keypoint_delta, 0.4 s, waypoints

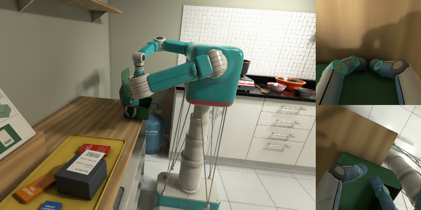R -106 365 1233, 5 100 9, 90 0 -43, 10, tips 0 -12 123, 96 0 108, 0 12 123, -95 0 109. L -135 479 991, -8 100 -2, -76 -8 -65, 9, tips 0 12 122, 13 0 123, 0 -11 122, -11 0 123. Base. Camera 1303, 3 37 93, 100 -7 0

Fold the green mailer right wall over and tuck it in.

R517499514494500499504500498t500500500i500500501m500500500r497500497 L501500501506500505493499494t502475481i470499478m506533471r525499483 B500500500
